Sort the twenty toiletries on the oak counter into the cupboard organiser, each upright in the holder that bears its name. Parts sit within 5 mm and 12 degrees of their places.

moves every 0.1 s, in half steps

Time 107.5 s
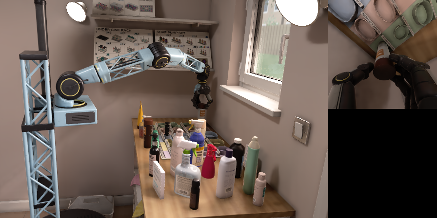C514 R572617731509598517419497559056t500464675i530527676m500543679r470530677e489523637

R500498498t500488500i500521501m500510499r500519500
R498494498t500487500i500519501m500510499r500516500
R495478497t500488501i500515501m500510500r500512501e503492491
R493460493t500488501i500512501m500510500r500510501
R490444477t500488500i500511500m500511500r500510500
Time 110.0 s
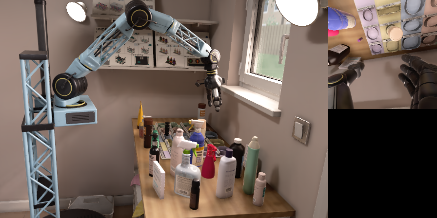C514 R575590623520598499512499599099t500438676i530559678m500560678r470559678e465473584

R508500395498530500500
R510502395498528500500e495500468
R512502392498528500500
R512506394498526500500
R511508397498522500500
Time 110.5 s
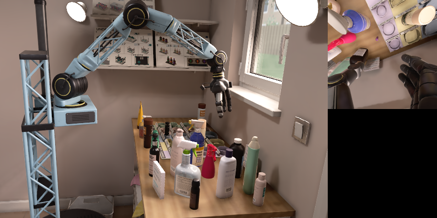C514 R578591594518598492537500593099t500438676i530559678m500560678r470559678e463473576

R511512397500516500500
R512514394500512500500
R514518394
R515522400
R514530406e510530452
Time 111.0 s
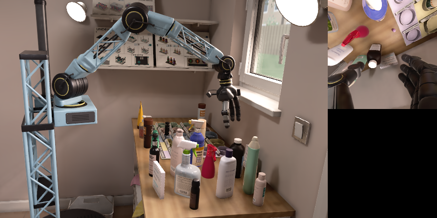C514 R582596566517598492543500590099t500438676i530559678m500560678r470559678e465478565

R514538416e513532455
R513534445e513526471
R508526474e510516486
R503516493
hold
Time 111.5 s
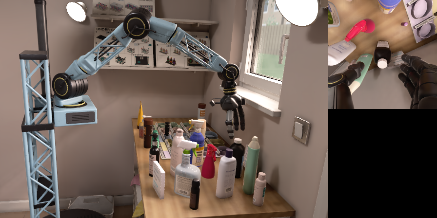C514 R584603556517598491543500590099t500438676i530559678m500560678r470559678e468484558

hold
hold
hold
hold
R504524499t500501500i500498500m500499500r500499500
R510552496t500501500i500500499m500501500r500501500
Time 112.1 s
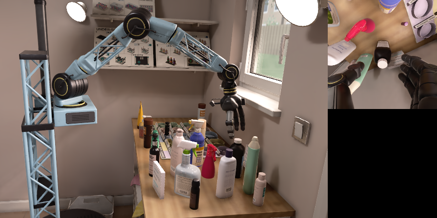C514 R584604556518598491543500590099t500438676i530559678m500560678r470559678e469485558

R515576493t500506500i500497500m500497500r500497500
R515582491t500501500i500499500m500499500r500499500
R513580494t500502500i500498501m500496500r500497500
R513572494500498498500t500506500i500495500r500497500
R511554494t500499500i500499500m500499500r500499500
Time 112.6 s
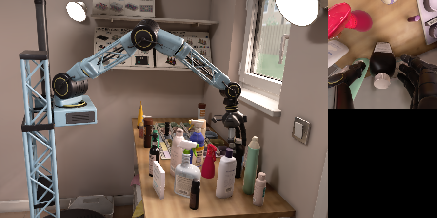C514 R589625554517598491543500590092t500442676i530556678m500557678r470557678e477497557

R505536495t500501500i500499500m500499500r500499500
R502516500t500506500i500497500m500495500r500496500
Rt500499500i500501500m500499500r500499500
hold
Rr500502500
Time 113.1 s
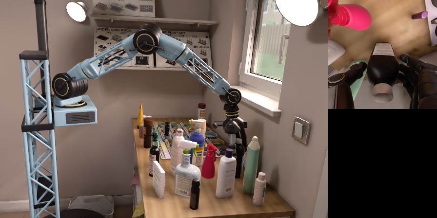C514 R589630553518598491542500591089t500443676i530555678m500555678r470555678e479500557

Rt500502500i500498500m500498500r500498500
Rt500506500i500494500m500494500r500495500
Rt500510500i500490500m500491500r500491500
Rt500511500i500489500m500489500r500489500
Rt500511500i500488500m500489500r500488500
Rt500512500i500488500m500500499r500488500
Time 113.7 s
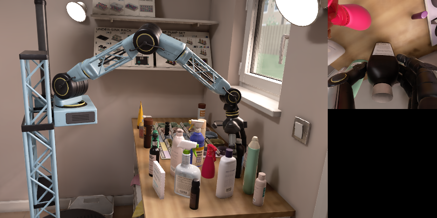C514 R589630553518598491542500591071t500452676i530544678m500546678r470544678e479500557

Rt500503499i500500499m500498499r500500499
Rt500512498i500497499m500492499r500499499
Rt500520495i500492498m500487498r500494498
Rt500522495i500490498m500486498r500491498
Rt500523495i500487498m500483498r500489498
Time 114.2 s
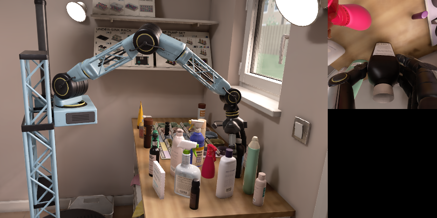C514 R589630553518598491542500591069t500455676i530542678m500547678r470541677e479500557

hold
R500494500
R498474502t500523495m500483498
R500448510
R498428533500496500500
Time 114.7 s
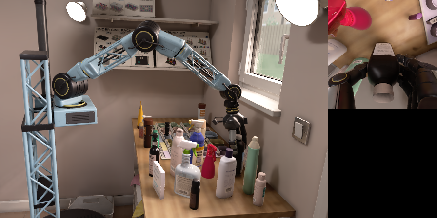C514 R589623555518598491542500591068t500455676i530542678m500547678r470541677e477497557

R494422560500492500500e479460520
R493432578500486500500
R493442587500482500500
R494456592500480500500
R494462596500480500500
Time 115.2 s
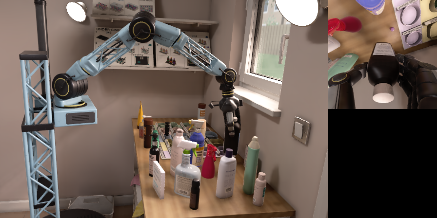C514 R588608577520598494528500596068t500455676i530542678m500547678r470541677e473488564

R492470597500478502500
R493474599500476502500
R495480600500476500500
R495482600500476500500
R495484600502476500500
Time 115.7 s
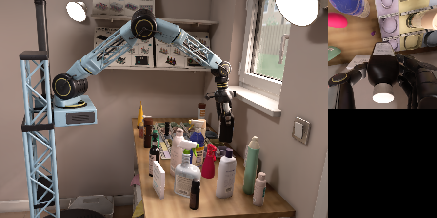C514 R586603604520598498506501600068t500455676i530542678m500547678r470541677e473484574

R495488600502478500500e510504525
R495496600500480500500
R495502602500480500500
R497514600502482500500
R498528594502486500500
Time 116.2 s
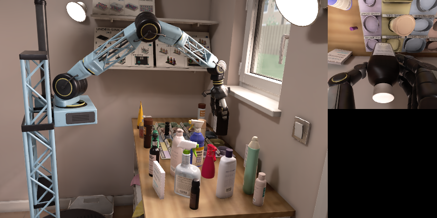C514 R585605631520598502488500599068t500455676i530542678m500547678r470541677e476487583

R497544580502492500500
R499552567500496500500
R499546539
R498532514
R498514500
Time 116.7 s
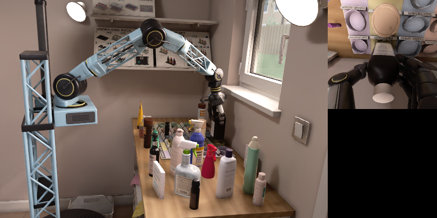C514 R585617643519598503485500599068t500455676i530542678m500547678r470541677e482494592

R500502500
hold
hold
hold
hold
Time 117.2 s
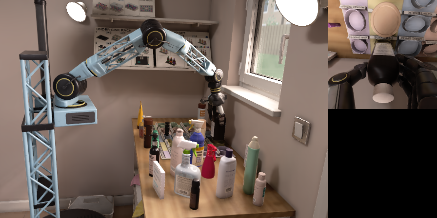C514 R585617643519598503485500599068t500455676i530542678m500547678r470541677e482494592

R498500498502496500500
R499506496502492500500
R499508496502490500500
R500510498502490500500
R500512498
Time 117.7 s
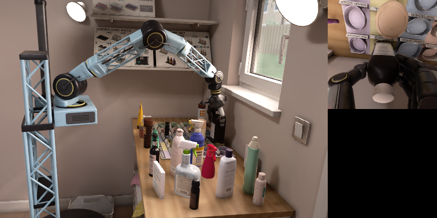C514 R585620643519598506478499597068t500455676i530542678m500547678r470541677e483496589

R500518500
R500524500
R498526500
R498522498
R498516500
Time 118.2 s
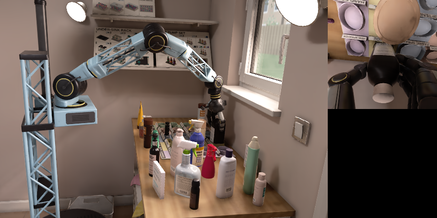C514 R585627643519598506478499597068t500455676i530542678m500547678r470541677e485499589

R498510500
R498504500e505508493
R500500498e503504491
R500500498
hold
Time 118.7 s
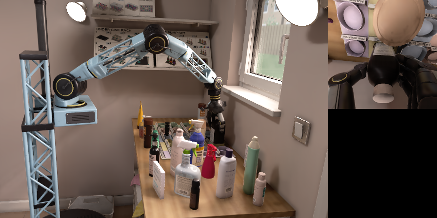C514 R585628643519598506478499597068t500455676i530542678m500547678r470541677e486500588

hold
R500500500t500517497i500491499m500487499r500493500
Rt500506499i500497500m500496500r500497500
Rt500499500i500501500m500501500r500500499
Rr500501500
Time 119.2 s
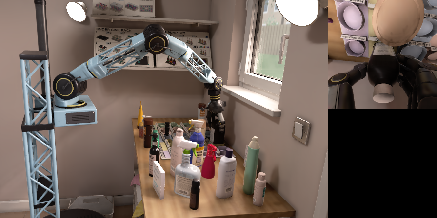C514 R585628643519598506478499597071t500454676i530543678m500548678r470542678e486500589

Rt500499500i500501500
Ri500501500m500501500r500501500
Rt500497500i500503500m500503500r500503500
Rt500493500i500508500m500507500r500509500
Rt500489500i500513500m500509500r500514500
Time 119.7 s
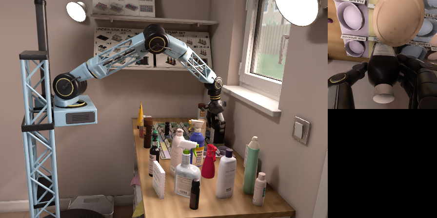C514 R585628643519598506478499597080t500449676i530548678m500553678r470548678e486500588

R498494500t500488500i500513500m500510500r500513500
R494478499t500488500i500511500m500511500r500511500
R489456498t500489500i500510500m500511500r500510500
R487438496t500488500i500511500m500512500r500511500
R486428492t500487500i500511500m500511500r500511500
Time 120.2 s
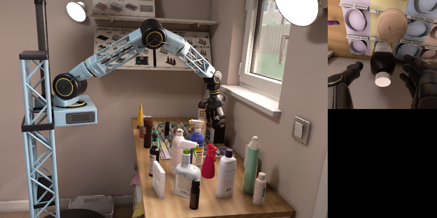C514 R583617642520598506478499597114t500433676i530566678m500570678r470566678e482495587

R486418478t500488500i500511500m500511500r500512500
R489412461t500491500i500508500
R497424438500500498500m500503500
R505446414499500496500m500499500
R513470400499502494500
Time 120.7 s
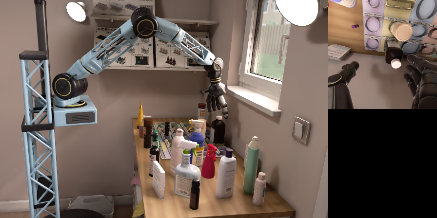C514 R582599626522597505478500597131t500423676i530575678m500577678r470576678e472483579

R517488396497502492500m500498500
R517504396496500490500e485496450
R519510397496500490500e487502449
R519518395496502490500
R521524399496502490500
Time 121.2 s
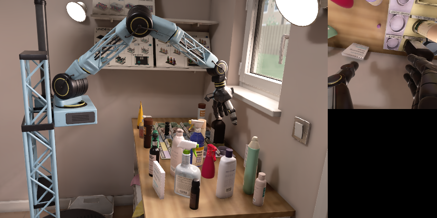C514 R587601598530595502479504598131t500422676i530575678m500576678r470576678e468482566

R524530403496502489500
R528536404498502488500
R529544410498502490500
R534550413496500490500
R535560421497500492500
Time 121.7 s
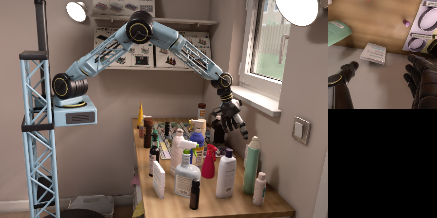C514 R596612573538592500480508598131t500422676i530575678m500576678r470576678e470488556

R535562433
R529554456
R521540478
R509520494
R502508500
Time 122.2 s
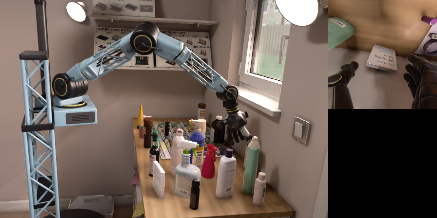C514 R601623565539592500480509598131t500422676i530575678m500576678r470576678e476500551

hold
hold
hold
hold
R508518501t500502500i500499500r500499500
R516538501500502498500t500504500i500496500m500496500r500496500
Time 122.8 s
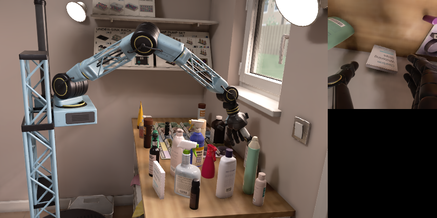C514 R602626565540592499481509598130t500422676i530575678m500576678r470575678e477501551

R523552502t500506501i500497500m500498500r500497500
R523550502t500501500i500499500m500500499r500499500
R518540499t500501500i500499500m500498500r500499500e522540496
R512528500t500504501i500497501m500497501r500497501
R506512499t500499500i500499500m500499500r500499500
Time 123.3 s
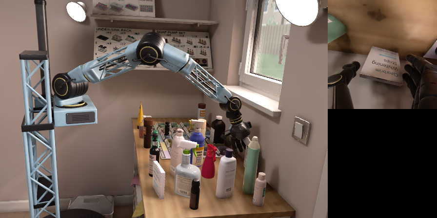C514 R607637565540592499481509598122t500427677i530571679m500572679r470572679e483511552

Rt500502500i500499500m500499500r500499500
Rt500507501i500497500m500496500r500497500
R498500500t500500499i500501500m500501500r500501500
Ri500500499m500500499r500500499
Rt500501499i500497500m500497500r500497500
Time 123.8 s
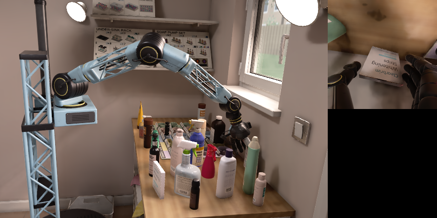C514 R607637565540592499481509598120t500428676i530571678m500571678r470571678e483511552

Rt500506500i500493500m500493500r500493500
Rt500509500i500490500m500490500r500490500
Rt500510500i500489500m500489500r500489500
Rt500508500i500495500m500495500r500495500
Rt500494500i500495500m500495500r500501500
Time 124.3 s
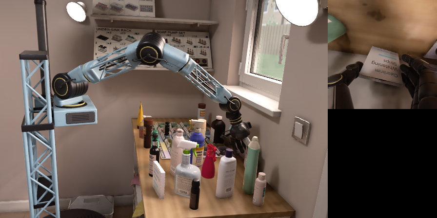C514 R607637565540592499481509598100t500436676i530559678m500559678r470562678e483511552

Rt500496500i500499500m500499500r500498500
Rt500501500i500498500m500498500r500496500
Rt500511500i500494500m500494500r500491500
Rt500513500i500493500m500493500r500491500
Ri500493500m500493500r500490500
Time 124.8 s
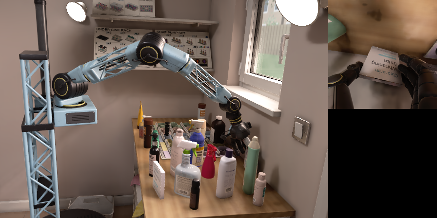C514 R607637565540592499481509598093t500437676i530552678m500553678r470561678e483511552

R500496500t500510500i500495500m500495500r500488500
R496476503t500510500i500496500m500496500r500486500
R487452508t500509500r500488500
R465434522500498500500t500506500i500499500m500499500r500489500
R443430534500496502500t500504500i500501500m500501500r500490500
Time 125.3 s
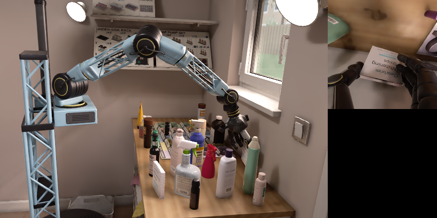C514 R602626569541591499480509598088t500438676i530548678m500549678r470561678e479503553

R430430542500496502500t500503500i500502500m500502500r500491500
R425432545500496502500t500502500i500503500m500503500
R423436550500496502500r500492500
R422440552500494502500t500502501
R420446556500494502500r500493500
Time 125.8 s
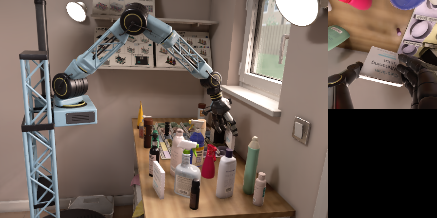C514 R582609581541591501476510597092t500435675i530551678m500551678r470561678e464480558

R419452561500494502500i500501500m500501500
R420462565500494502500
R418472569500494502500t500504500
R417484573500494502500r500492500
R420492575500494502500t500505500
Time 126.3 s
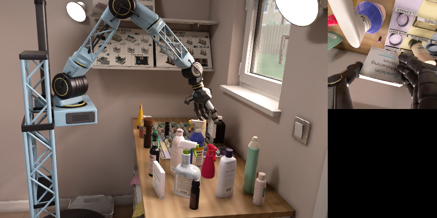C514 R560601599541591503472510595093t500435676i530551678m500552678r470561678e449463569

R422502576500494502500
R424512578500494502500
R426520580500494502500
R429528581500496502500e487484555
R436540578500496502500e502496548
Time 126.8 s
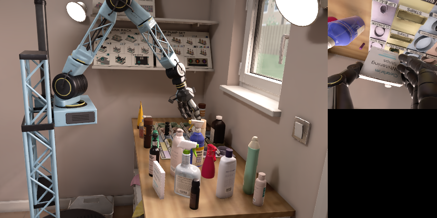C514 R540606620540591505467510594093t500436676i530551678m500552678r470561678e442456585

R445552572500496502500e516506546
R460562560500496502500e528516544
R470564548t500504500e536522543
R478558534e535522539
R489546518e526518536
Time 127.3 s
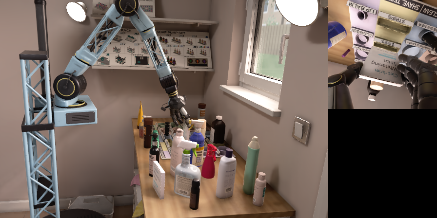C514 R531621633539592505465510593093t500436675i530551678m500552678r470561678e449460597

R495532507e517514529
R498516502e507506517
Re503502506
hold
Rt500503501
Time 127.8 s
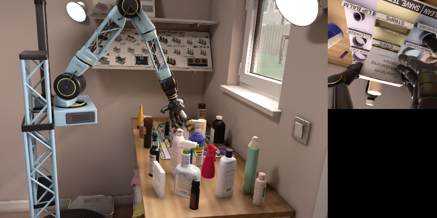C514 R531624634539592505465509593093t500436675i530551678m500552678r470561678e451462601

hold
Rr500493501
R500502498500498498500t500505500r500493500e502502500
R500508498501496496500e505504495
R500512498503496495500t500506500i500499500m500499500r500492500e509506492
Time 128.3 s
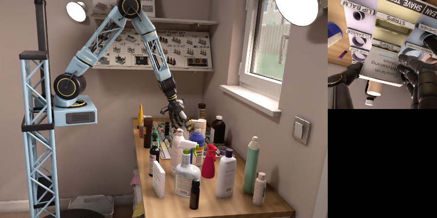C514 R531626634541591507464510593093t500436676i530551678m500552678r470561678e452462601

R500516500e514510489
R500520500t500504500e519514482
R500524500r500492500e524520476
R500528500e528522473
R500526500t500503501i500501500m500501500r500493500e527522477
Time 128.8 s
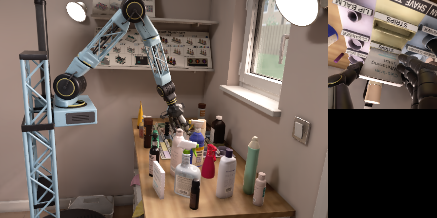C514 R531632634542591507463509593092t500436675i530551678m500551678r470561678e458466596

R500522500e521518480
R500514500e516512485
R500508500e511508492
Rt500505500i500499500m500499500r500492500e505504495
R498504500
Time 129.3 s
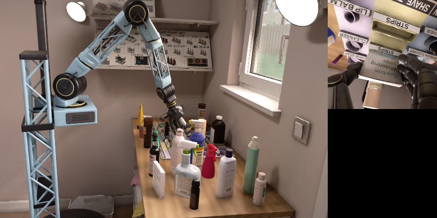C514 R531635634542590508463509593093t500435676i530551678m500552678r470560678e461469593

hold
hold
Rt500504500i500501500m500501500r500494500
R500502500t500502500i500501500m500501500r500497500
R500500500t500499500i500501500m500501500r500500501
Rr500501500
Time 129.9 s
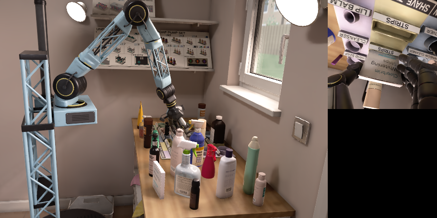C514 R531635634542590508463509593093t500435675i530551678m500552678r470561678e461470593

Rt500499500i500501500m500501500
Rt500499500i500502500m500502500r500501500
Rt500498500i500503500m500503500r500502500
Rt500494500i500507500m500507500r500505500
Rt500492500i500513500m500513500r500508500
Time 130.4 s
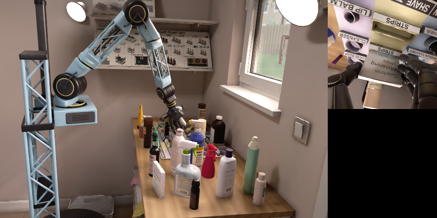C514 R531635634542591508463509593099t500432675i530554678m500555678r470564678e461469593

Rt500492500i500516500m500515500r500509500
Rt500491500i500515500m500515500r500510500
Ri500512499m500512499r500509500
Rr500505500
Rt500499500i500504500m500503500r500501500
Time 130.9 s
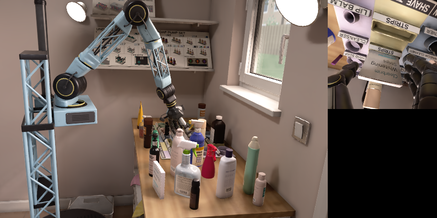C514 R531635634542591508463509593129t500422676i530574678m500575678r470577678e461469593

Rm500501500r500499500
hold
Rr500499500
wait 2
R491484497
R483462493
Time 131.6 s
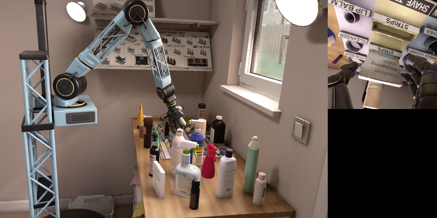C514 R530634633542591508463509593131t500422676i530576678m500576678r470576678e460468593

R472440489500506498500e432446530
R465428484500514500500e412436546
R461426474500520500500e406438545
R461430460500524500500e412446517
R464440441498526502500e421458491
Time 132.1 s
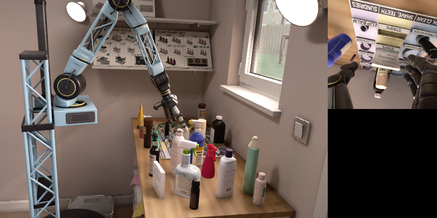C514 R521615627543590502476509597131t500422676i530576678m500576678r470576678e438453600

R473448424496530503500e433466475
R481450414496532503500
R490450408497532505500
R500450407495532507500
R509448409493532507500
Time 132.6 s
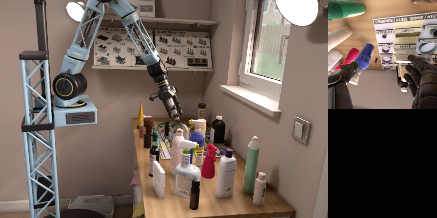C514 R517601604540591488504511599131t500422676i530576678m500576678r470576678e422446592

R513448410492532510500
R513446410490530514500
R517448408489528518500
R519450408489526520500
R518454406488524522500
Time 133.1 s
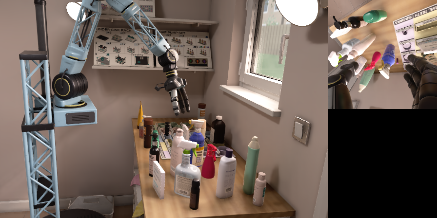C514 R520587580523593473527521594130t500422676i530576678m500576678r470576678e419445586

R520460403486524527500
R522466401485522529500e557526464
R523474399485518531500
R520484395487516531500
R521496395487514531500
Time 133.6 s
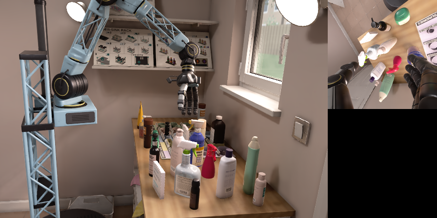C514 R525578554493592461535539585130t500422676i530576678m500576678r470576678e433452577

R520506395488510524500
R518516393
R513522396496502503500
R509530401
R508534417e518524460
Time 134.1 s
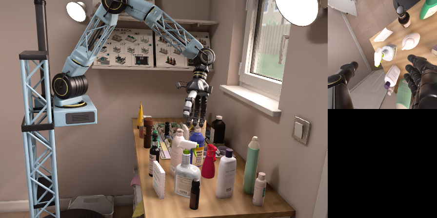C514 R529583526480588457535547581130t500422676i530576678m500576678r470576678e444461567

R503530445e513518469
R499520472
R498510490
hold
R500502498
